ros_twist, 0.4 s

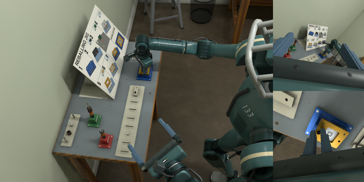R 540 -369 52, 1 0 -100, 64 -77 1, 11. L 425 190 446, 66 -75 -7, -70 -65 30, 110. Base. Camera 325 569 1240, 16 -55 -82, -98 -16 -9

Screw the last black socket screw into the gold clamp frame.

right_twist: {linear: {x: 0.008, y: 0.034, z: 0.025}, angular: {x: 0.00, y: 0.00, z: 1.23}}
right_gripper: {position: 0.018}
left_twist: {linear: {x: 0.000, y: 0.000, z: 0.000}, angular: {x: 0.00, y: 0.00, z: 0.00}}
left_gripper: {position: 0.110}
cmd_vel: {linear: {x: 0.000, y: 0.000}, angular: {z: 0.000}}
